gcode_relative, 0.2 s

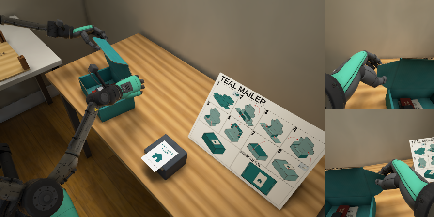R 656 -51 190, 46 62 -64, 89 -35 29, 0, tips 15 40 125, 21 54 126, 4 53 125, -13 53 121, -28 50 109. L 680 283 188, 39 -68 -62, -92 -22 -33, 37, tips 15 -21 124, 21 -72 126, 4 -72 125, -12 -73 121, -27 -75 109. Base. Camera 303 -741 848, 40 56 -73, 81 -58 0

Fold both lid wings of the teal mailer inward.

T2 G91 G1 X0.0 Y-1.1 Z-0.3
